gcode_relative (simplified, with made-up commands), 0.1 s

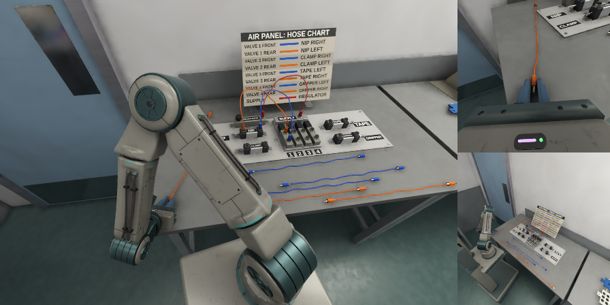R 363 228 16, 74 -37 -57, -45 -90 0, 13. Base. Camera -3 128 657, 61 -19 -77, -30 -96 0

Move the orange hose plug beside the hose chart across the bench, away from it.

G91 G1 X0.0 Y0.0 Z0.0 A0.0 B0.0 C0.0 S32.4
